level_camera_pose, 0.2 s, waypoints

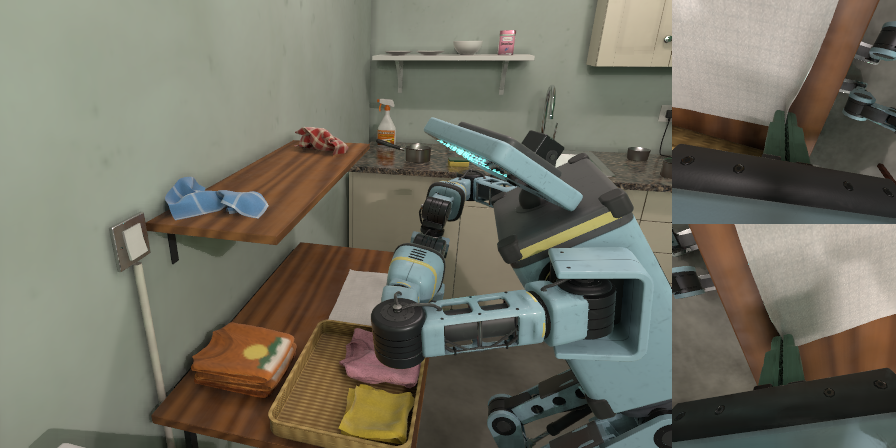R 263 669 1271, -12 99 3, -96 -12 26, 2. L 188 668 994, -11 99 3, 96 12 -26, 2. Base. Camera 1491, 0 37 93, 100 1 0
R566667568488599503404488526002 L547667498489599503596512474002 B500500500

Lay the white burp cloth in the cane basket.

R566667568488599503404488526017 L547667498489599503596512474016
